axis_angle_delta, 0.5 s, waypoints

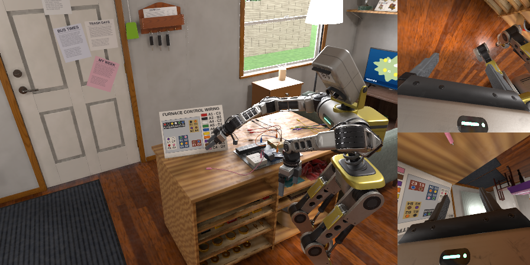R 667 -213 181, 73 -14 -67, 19 98 0, 70. L 331 191 170, 0 0 -100, -72 -70 0, 110. Base. Camera 703 1233 990, 1 -89 -45, -100 1 -5

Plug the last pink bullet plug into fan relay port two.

right position: 0.4 0.2 -4.9; rotation: -0.11 -0.81 0.58 8.6
left position: 0.0 0.0 0.0
base: 0.0 0.0 0.0
